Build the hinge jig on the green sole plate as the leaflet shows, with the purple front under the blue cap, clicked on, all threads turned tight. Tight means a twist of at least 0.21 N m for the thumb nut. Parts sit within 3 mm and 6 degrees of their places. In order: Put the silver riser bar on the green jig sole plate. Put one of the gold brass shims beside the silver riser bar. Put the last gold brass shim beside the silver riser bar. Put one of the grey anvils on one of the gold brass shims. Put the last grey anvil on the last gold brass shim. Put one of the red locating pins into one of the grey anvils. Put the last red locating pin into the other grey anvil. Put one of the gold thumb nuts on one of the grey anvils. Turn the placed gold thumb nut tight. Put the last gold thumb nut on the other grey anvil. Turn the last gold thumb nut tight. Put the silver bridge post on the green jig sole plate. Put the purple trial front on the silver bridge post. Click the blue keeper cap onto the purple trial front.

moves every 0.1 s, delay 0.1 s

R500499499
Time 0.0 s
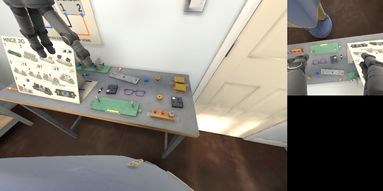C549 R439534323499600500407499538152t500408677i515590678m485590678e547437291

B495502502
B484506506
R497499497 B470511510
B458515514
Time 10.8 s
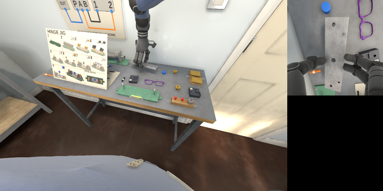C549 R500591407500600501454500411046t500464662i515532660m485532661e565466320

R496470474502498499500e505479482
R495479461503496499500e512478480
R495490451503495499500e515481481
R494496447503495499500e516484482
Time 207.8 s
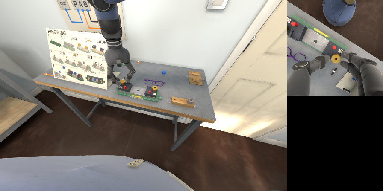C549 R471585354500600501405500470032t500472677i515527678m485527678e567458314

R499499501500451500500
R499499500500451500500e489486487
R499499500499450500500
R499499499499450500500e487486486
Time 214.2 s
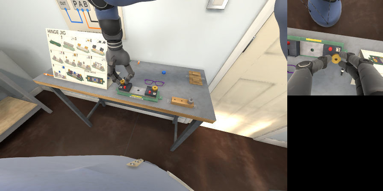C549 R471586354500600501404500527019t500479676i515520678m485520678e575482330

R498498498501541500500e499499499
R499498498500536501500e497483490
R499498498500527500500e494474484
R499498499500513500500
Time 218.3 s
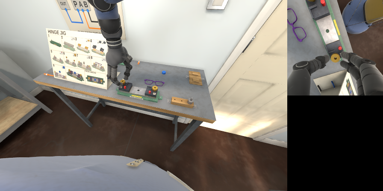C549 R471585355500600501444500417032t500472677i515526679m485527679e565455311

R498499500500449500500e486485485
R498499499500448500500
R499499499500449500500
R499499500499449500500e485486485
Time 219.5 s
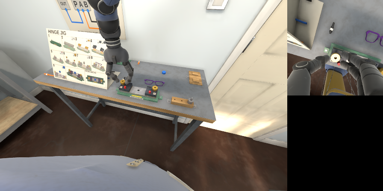C549 R470585355501600500600499508031t500472677i515526679m485527679e546439292

R500499498500459500500
R500499497500458499500e498500500
R499499497499458499500
R500499499499459500500e503502503
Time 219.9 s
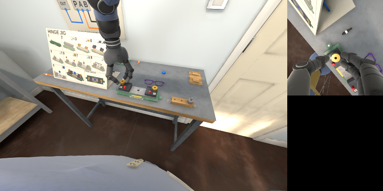C549 R470585354501600501576499565031t500472677i515526679m485527679e546438292

R500499499500459500500e503501502
R501499499500459500500e503502503
R500501499499463500500e502503504
R500503499499470500500
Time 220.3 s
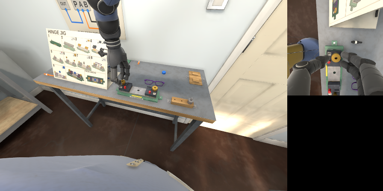C549 R470585354501600501524499597031t500472677i515526679m485527679e546438292

R500502499500483500500
hold
hold
R500499499500500500500
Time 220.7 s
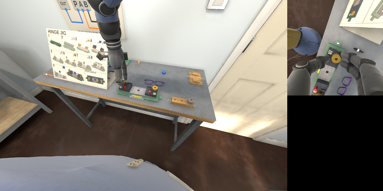C549 R470586354501600501495500600031t500472677i515526679m485527679e546438292

hold
Rt500505500i500495500m500495500
Ri500494500m500494500
Rt500505500i500494500m500494500
R499500500500501500500t500505500i500494500m500494500
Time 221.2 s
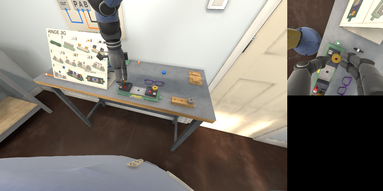C549 R470586354501600500495500600025t500475677i515523679m485524679e546438292

Rt500505500i500499499m500499499
R500500499500501500500t500501500i500497499m500498499
R500499498500503500500t500505498i500495498m500495498
R499499499500513500500t500509496i500491497m500490497
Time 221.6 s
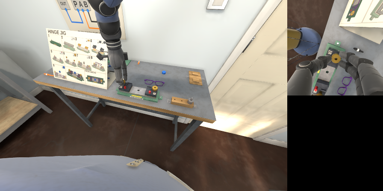C549 R470586354501600500497500600021t500478677i515522679m485522679e546438292

R499499499501525500500t500512495i500489496m500488496
R499499500501538500500
R498499500500547500500i500489497
R498499500500551500500
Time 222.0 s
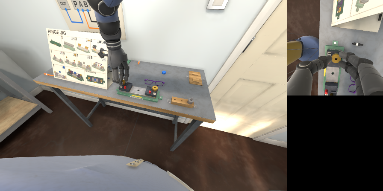C549 R470586354501600501532499595018t500480676i515520678m485521678e550441296

R499499500501551500500
R499499500501551500500
R499499500500552499500e511515517
R499499500500552499500
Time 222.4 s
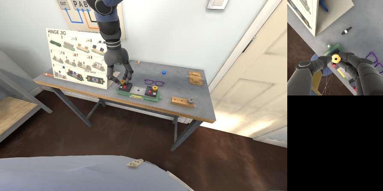C549 R470586354500600500589500546018t500479676i515520679m485520678e557448304

R499499499501551500500
R500499499501551500500
R500499499500552500500e511516515
R500499499500551500500
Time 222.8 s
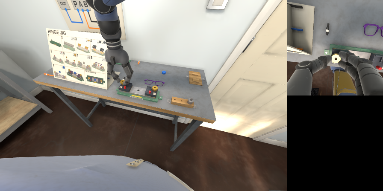C549 R470586355500600500596500471018t500479676i515519679m485520678e563455311

R499499499501550499500
R500499499500549499500
R500499499500549500500i500491497m500492498e509517513
R500499499501549500500
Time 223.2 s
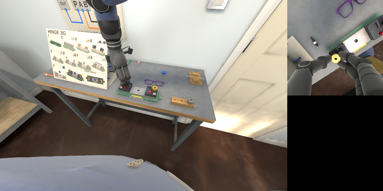C549 R470586355500600500549500413018t500479676i515519679m485520678e567462317

R500498498501548500500
R500499498500549500500
R500499498500549500500e506515511
R500499498500549500500
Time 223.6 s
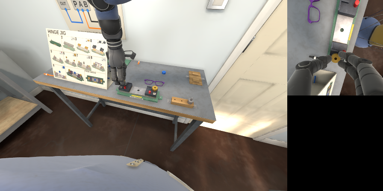C549 R471586355499600501478500402018t500479676i515519679m485520678e572469322

R500499498500549500500
R499499498500549500500e503515509
R499499498500549500500
R499499497500549500500
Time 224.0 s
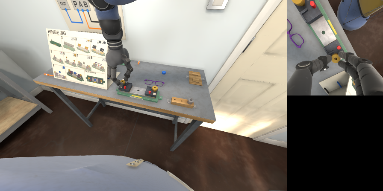C549 R471586355499600501418500443018t500479676i515519679m485520678e574475326

R499499497500549500500e502514509
R499499497500549500500
R498499497500549500500
R499499497500546500500e498498498
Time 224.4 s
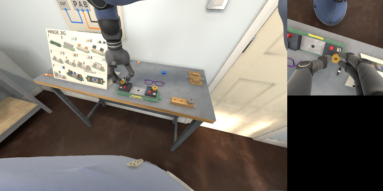C549 R471586354500600501401500513018t500479676i515519679m485520679e575481330

R498499497500544500500e496490494
R498499497500540500500i500491496m500490496e496487493
R498499498500534500500e494477487
R499499498500523500500e494477486
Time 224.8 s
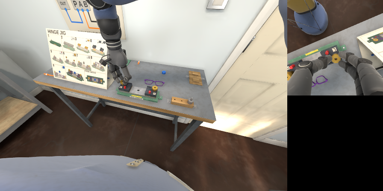C549 R471586354501600501430500571017t500480676i515519679m485521679e574478328

hold
hold
R499500499500500500500i500491497
Rt500505499i500496499m500495499
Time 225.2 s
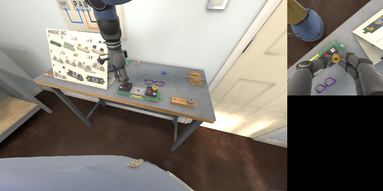C549 R471586354501600501446500584017t500480676i515519678m485521679e572472325

R499499499t500499500i500501500m500501500
Rt500498500i500502500m500502500
Rt500497500i500503500m500503500
Rt500497500i500504500m500504500
Rt500494500i500506500m500505500
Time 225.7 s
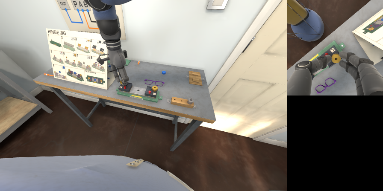C549 R471586354501600501446500584023t500477676i515522678m485524679e572472325

Rt500496500i500504500m500503499
Rt500497500
hold
Rt500499500
R499498499
R499497499
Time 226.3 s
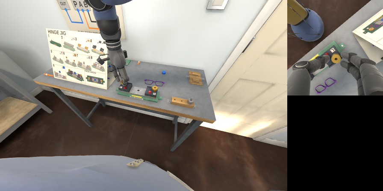C549 R471586354501600501446500584031t500472676i515526678m485527678e572472325

R500496499500492500500
R500497499500480500500e501493495
R500498500500468500500
R500498500500458500500e498487491
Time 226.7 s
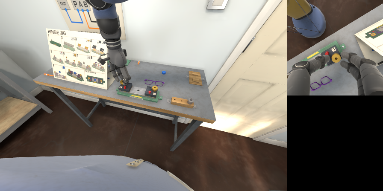C549 R471585354501600501430500572032t500472676i515526678m485527678e572471323

R500499500500452500500m500499500
R500499500499451500500e496486489
R500499500499451500500
R500499501500451500500e494486488
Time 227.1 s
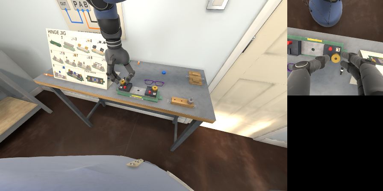C549 R471585354500600501400500509032t500472676i515526678m485526678e570464319

R499499501500451500500
R499499500499450500500e492486488
R499499500500451500500
R499499500500451500500e491485488
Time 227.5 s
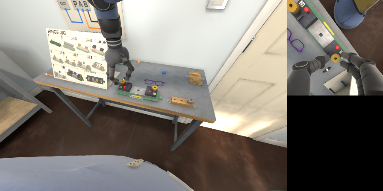C549 R471585355500600500421500439031t500472676i515526678m485526678e566458313

R499499500499451500500
R498499500500450500500e489486487
R498500500500449500500
R498499499500449500500e486486485
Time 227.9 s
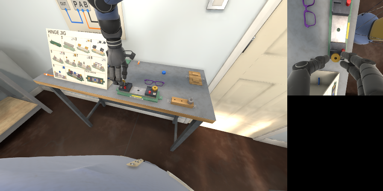C549 R471585355500600500484500401031t500472676i515526678m485526678e562451308

R499499499499449500500
R499498499499449500500e485486484
R499498499500448500500
R499499499500448500500
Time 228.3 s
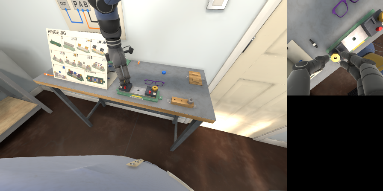C549 R470585355500600500557499418031t500472676i515526678m485526678e555445301

R499500499499448500500e483488484
R499499499499450501500
R499499498500454500500e490493490
R499499498500457500500e497498497
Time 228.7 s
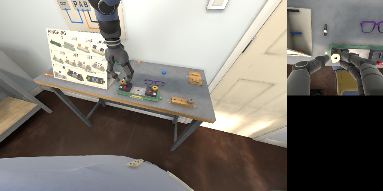C549 R470585355501600499598499481031t500472676i515526678m485526678e547439294

R499499499500458500500e505503504
R500499499499458500500e503502503
R500499499499459500500e502501502
R499498498500459500500e501500501
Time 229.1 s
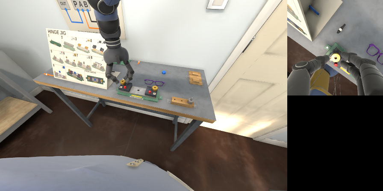C549 R470585354501600500590499543031t500472676i515526678m485526678e546439293

R500499498500459500500
R500499498500458500500e499500500
R500499498499458500500
R501499499499459500500e500500500
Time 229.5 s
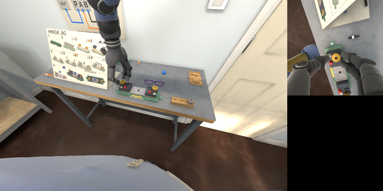C549 R470585354501600500548499588031t500472676i515526678m485526678e546438292

R500501499500463500500e502503503
R500503499500468500500
R500502499500480500500
hold
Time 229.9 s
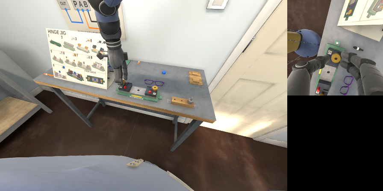C549 R470586354501600500498500600031t500472676i515526678m485526678e545438291

R500499499500499500500
hold
Rt500502500i500497499m500498500
Rt500504500i500494499m500495500
R499499499t500504500i500494500
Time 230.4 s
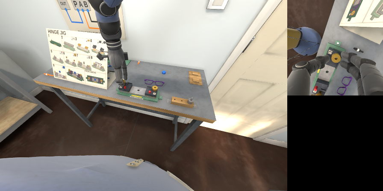C549 R471586354501600500495500600031t500472676i515526678m485526678e545438291

Rt500504500m500495500
R499499499500501500500t500504500i500496500m500495500
Rt500504500i500501500m500501500
R500500499500502500500t500504501m500501500
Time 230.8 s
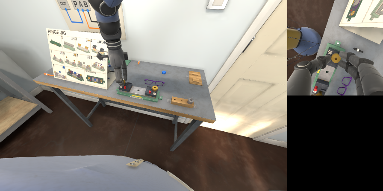C549 R470586354500600500496500600021t500477676i515521678m485522678e545438291

R499500499500511500500t500502499i500496499m500497499
R499499499500523500500t500506498i500492498m500492498
R499500500501535500500t500510495i500488496m500488496
R498500500501545499500i500490497
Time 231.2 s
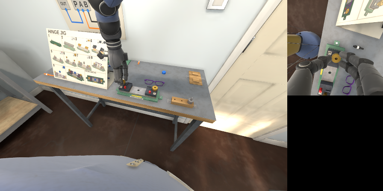C549 R470586354500600500514500599020t500479677i515521678m485522678e547439293

R498499500500550500500t500511496i500490497m500490497
R498499500500552500500
R499499500501552500500m500492498
R499500500501552500500e513515518
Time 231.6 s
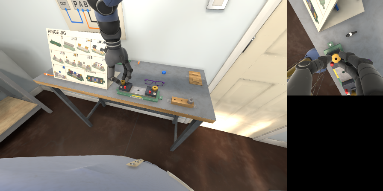C549 R470586354500600500576500566017t500479676i515519678m485519677e554445301

R499500500501552500500
R499499500500551500500
R499500500500551500500
R500500500500552499500e510517516
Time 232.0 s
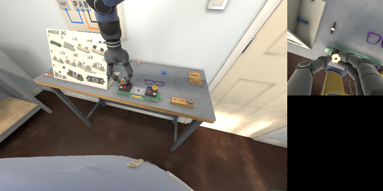C549 R470586355500600500600500494016t500480676i515519678m485519678e561452308

R500500500501551499500
R500500500501550499500t500509497i500492497m500494498
R500500499500549500500t500505498i500495498m500497499
R500500499500549500500t500503499i500496499m500498500e509516513
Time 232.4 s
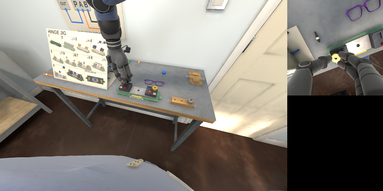C549 R470586355500600500567500426016t500480676i515519678m485518678e566459315

R501500499501549500500
R500500499501549499500
R501500499500549500500
R500500499500549500500t500505498i500497499m500499499e507516511
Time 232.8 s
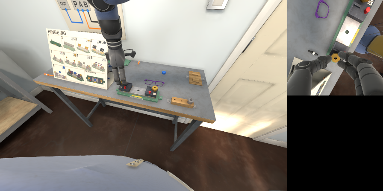C549 R471586355500600501500501400017t500478676i515518678m485518678e570466320

R501500498500549500500
R500500498500549499500m500498499
R500500498500549499500i500498499e503515510
R499500498500549500500
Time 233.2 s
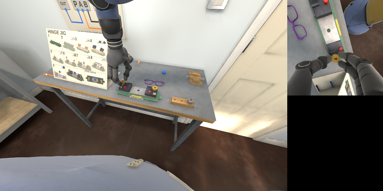C549 R471586355499600501433500426016t500480676i515518678m485520678e573473325

R499500498501549500500m500496499e503514509
R499500498501549500500
R498500498500549500500
R498501498500549500500t500502500m500495499e501514508
